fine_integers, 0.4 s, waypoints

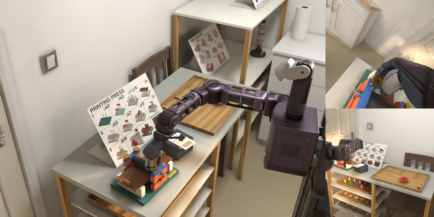R 538 137 137, 0 0 -100, 40 92 0, 20, tips 14 23 104, 20 55 105, 5 55 105, -9 36 47, -18 35 42. Base. Camera 170 1191 1153, 25 -80 -55, -95 -30 0
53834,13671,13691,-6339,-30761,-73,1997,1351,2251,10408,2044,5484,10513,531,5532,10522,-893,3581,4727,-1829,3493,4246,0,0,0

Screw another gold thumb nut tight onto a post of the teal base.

53905,13477,13326,-6572,-30680,-115,493,1372,3611,10002,1872,4947,10403,505,4740,10232,-911,3602,4724,-1768,3420,4299,-6,6,0
